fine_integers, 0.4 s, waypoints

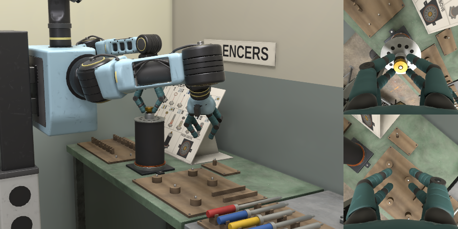R 462 -132 166, 32 27 -91, 64 -77 -1, 34, tips 19 -25 131, 19 25 131, -19 25 131, -19 -25 131. L 395 109 209, 0 0 -100, 80 -61 0, 22, tips 19 19 131, 19 -19 131, -19 -19 131, -19 19 131. Base. Camera -391 -1379 502, 50 85 -18, 86 -51 0
46204,-13202,16585,-27553,-9897,-5979,3367,1853,-2484,13108,1857,2502,13120,-1857,2489,13083,-1857,-2535,13117,39485,10942,20916,-28132,-13920,-33,2185,1861,1903,13096,1857,-1902,13140,-1857,-1916,13117,-1857,1918,13122,0,0,0

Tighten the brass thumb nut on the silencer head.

46215,-13182,16582,-27549,-9895,-5980,3374,1853,-2479,13111,1857,2567,13112,-1857,2592,13072,-1857,-2544,13111,39477,10927,20874,-17304,-26161,7,2224,1918,1845,13124,1857,-1970,13114,-1857,-1905,13122,-1857,1865,13124,1,-1,0
